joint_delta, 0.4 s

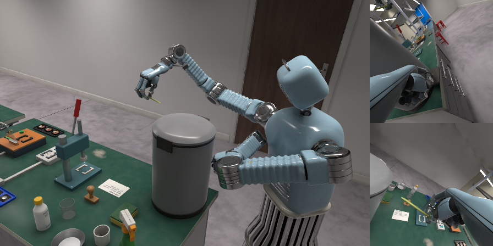R joints 48 81 11 77 88 -90 -17, 549 -453 397, 0 0 -100, 94 34 0, 1, tips 16 80 126, 26 96 127, 7 98 127, -10 64 58, -22 62 51. L joints 86 -8 -87 116 34 -110 109, 249 -224 84, -10 10 -99, -90 42 14, 0, tips 34 -119 86, 32 -167 127, 6 -63 69, -9 -58 63, -21 -58 57. Torso joints 329. Camera 732 729 840, -27 -86 -43, -96 27 6

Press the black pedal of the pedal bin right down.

R500500500500500500500499t501508497i499495498m500495498r500500500l501500500 L507499474488499526518500i500500499m500501500r500500501l500500500
